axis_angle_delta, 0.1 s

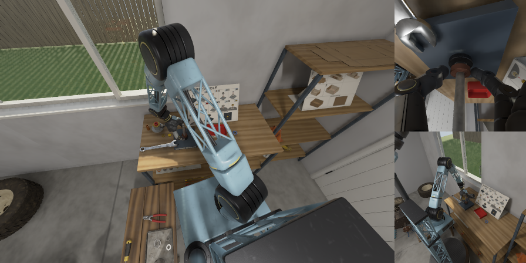R 577 88 67, -22 -44 -87, 90 -44 0, 41, tips 0 -34 176, 30 124 157, 0 30 178, -30 124 157. Camera 10 179 854, 57 -20 -80, -33 -94 0

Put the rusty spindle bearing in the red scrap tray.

position: 0.0 0.0 0.0; gripper: 3.2; thumb: 0.0 0.5 0.0; index: 0.0 0.0 0.0; middle: 0.0 -0.6 0.0; ring: 0.0 0.0 0.0
